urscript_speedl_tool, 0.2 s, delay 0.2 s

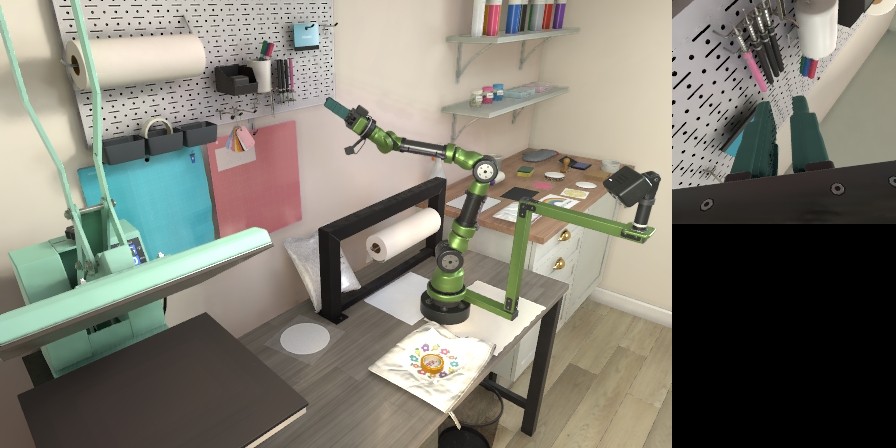R -25 254 1457, -81 -58 -2, 3 0 -100, 17. Camera 1721, -1 41 91, 100 2 0

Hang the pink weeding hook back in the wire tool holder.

speedl(in_tool([0.109, 0.108, -0.086, 0.33, 0.49, -0.17]), a=5)
rq_move(71)
